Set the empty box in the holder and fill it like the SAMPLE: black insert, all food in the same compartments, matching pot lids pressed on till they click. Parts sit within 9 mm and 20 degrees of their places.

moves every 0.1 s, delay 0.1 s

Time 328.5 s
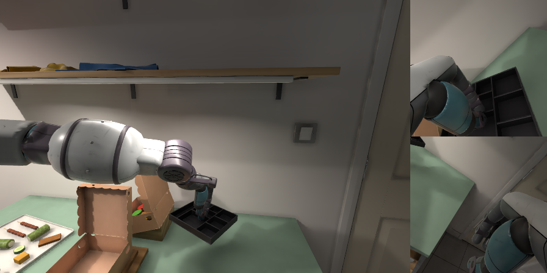C513 R596575277500600500514500599023t521536653i530580654m506579654e647539150 L495600380499600501451500413000t521450653i525433655m509444579e371524332 E530514

L509508471499529499500
L508508472499528499500
L508507475499526499500t506485494i502517493
L507506480499520499500
L505504487499514499500
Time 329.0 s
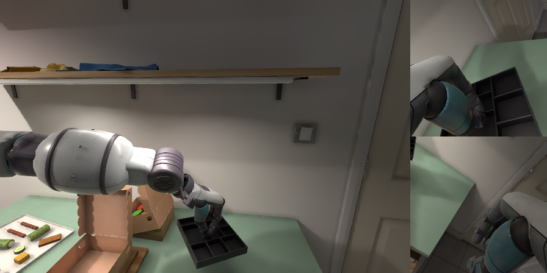C513 R596575277500600500514500599023t521536653i530580654m506579654e647539150 L499604367499600501417500444000t521450653i525433655m509444579e367528330 E530514

L502502493
hold
hold
hold
E504509
E515533
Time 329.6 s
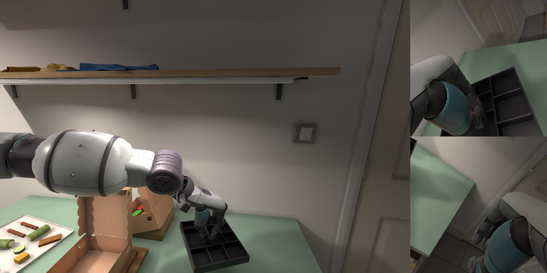C514 R596575277500600500514500599023t521536653i530580654m506579654e647539150 L500605365500600500414500448000t521450653i525434655m509444579e366528330 E530514

L500500500 E530565
E543592
E548603
E542591
E528561
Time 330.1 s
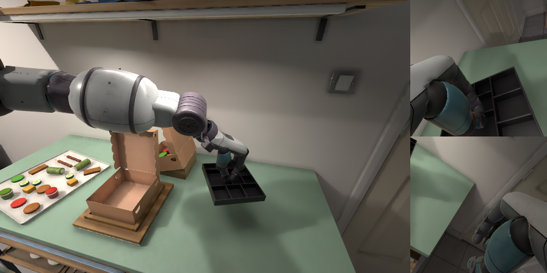C534 R603567260500600500530500595023t521536653i530580654m506579654e632532127 L523597364500600500407500463000t521450653i525433655m509444579e385521351 E540535

hold
hold
hold
hold
hold
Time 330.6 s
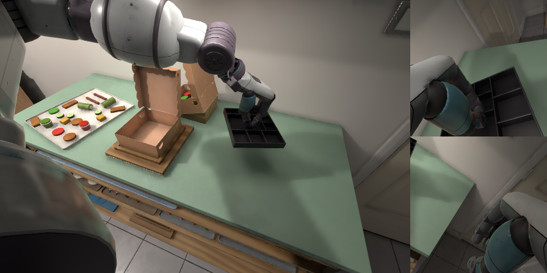C543 R605564254500600500537500593023t521536653i530580654m506579654e624529119 L532594363500600500405500470000t521450653i525434655m509444579e394517360 E544544

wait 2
B496503500
B490507500
B482513500
B475518501
B468523501
B462527501
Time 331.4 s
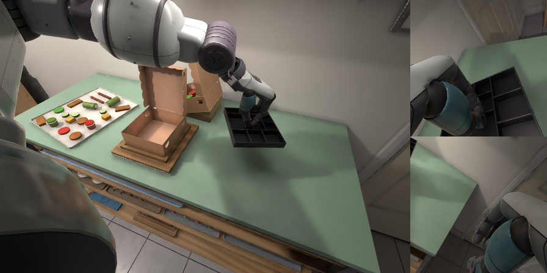C543 R605564254499600500537500593023t521536653i530580654m506579654e621528118 L532594363500600500405500470000t521450653i525433655m509444579e391517360 E544544

B457531501
B452535502
B449537502
B447538502
B446539501
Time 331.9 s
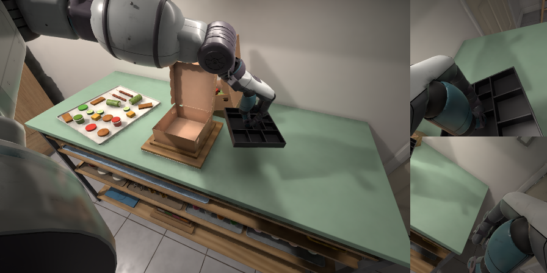C543 R605564254500600500537500593023t521536653i530580654m506579654e621529118 L532594363500600500405500470000t521450653i525434655m509444579e391517360 E544544

B445540501
B446539501
B448537502
B451535502
B455533502
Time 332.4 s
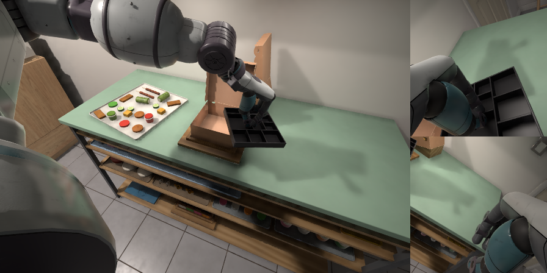C543 R605564254500600500537500593023t521536653i530580654m506579654e622529118 L532594363500600500405500470000t521451653i525434655m509444579e391518360 E544544

B460529501
B466525501
B472520501
B479515501
B486510500
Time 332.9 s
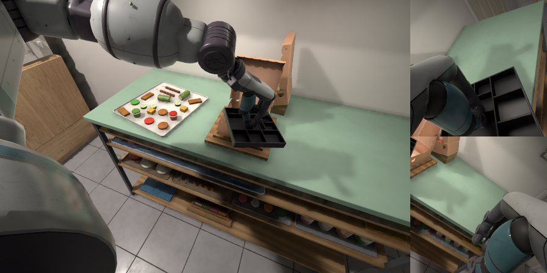C543 R605564254500600500537500593023t521536653i530580654m506579654e624529118 L532594363500600500405500470000t521451653i525434655m509444579e394518360 E544544

hold
hold
hold
hold
hold
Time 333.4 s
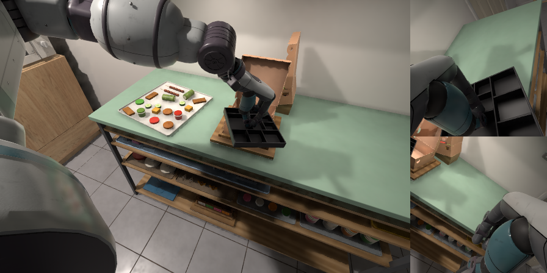C543 R605564254500600500537500593023t521536653i530580654m506579654e624528118 L532594363500600500405500470000t521451653i525434655m509444579e394517360 E544544

hold
hold
hold
hold
L490502506500497499500
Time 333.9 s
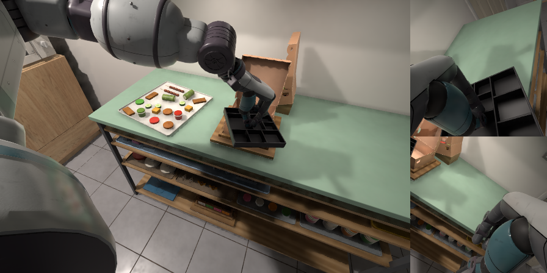C543 R605564254500600500537500593023t521536653i530580654m506579654e624529119 L532594363500600500405500470000t521451653i525434655m509444579e394517360 E544544

L478504513500495498500
L464507521500491497500
L456508525500489497500
L452510528500487497500
L452509528501487497500
